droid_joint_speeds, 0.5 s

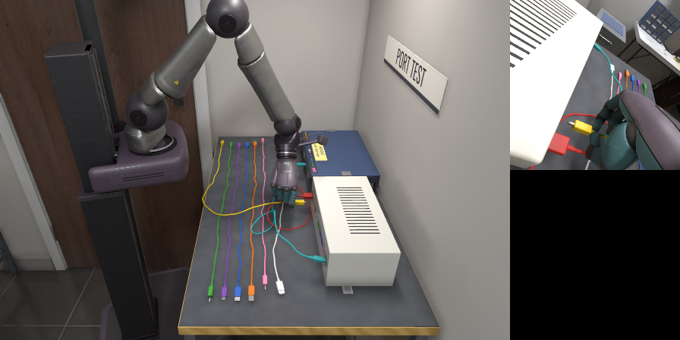R joints 26 44 18 111 114 -56 -26, 425 -195 49, 4 -3 -100, -39 -92 1, 0, tips 17 37 106, 19 52 108, 7 45 63, -10 43 56, -22 41 51. Torso joints 695. Base. Camera 104 -1018 710, 21 82 -52, 97 -26 -1

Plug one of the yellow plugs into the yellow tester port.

[0.01, 0.01, 0.00, -0.03, 0.00, 0.02, 0.02, 1.00, 0.000, 0.000, 0.000, 0.000, 0.000, 0.000, 0.000, 0.000, 0.000, 0.000, 0.000, 0.000, 0.000, 0.000, 0.000, 0.000, 0.000, 0.000, 0.000]
